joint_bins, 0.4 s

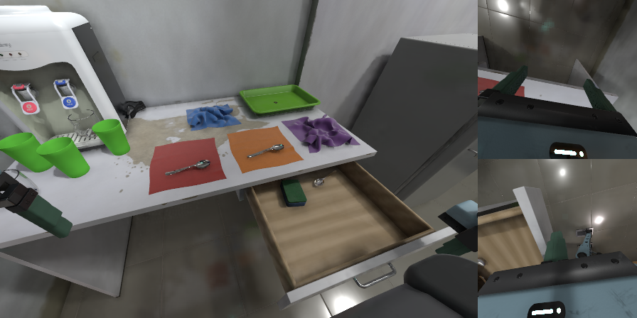R joints 113 123 -91 135 87 -76 -78, 237 -514 96, -1 0 -100, -100 0 1, 0. L joints 143 56 -81 123 110 -103 70, 420 242 282, 0 0 -100, 0 100 0, 110. Torso joints 239. Base. Head -17 43. Camera 244 -24 515, 70 -21 -68, -29 -96 0

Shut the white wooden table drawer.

126 126 120 125 122 136 127 1 128 128 128 128 128 128 128 255 128 128 128 128 128 128
